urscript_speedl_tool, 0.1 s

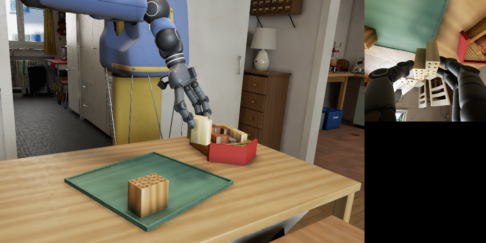R 57 221 936, 39 89 -23, 50 0 87, 50, tips 0 -36 176, 15 36 178, -15 36 178. Camera 405, 1 24 97, 100 -5 0

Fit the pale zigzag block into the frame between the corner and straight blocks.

speedl(in_tool([-0.045, 0.253, 0.022, -0.51, 0.06, -0.94]), a=5)
rq_move(196)
set_thumb([0.000, 0.000, 0.000])
set_index([0.000, 0.000, 0.000])
set_middle([0.000, 0.000, 0.000])
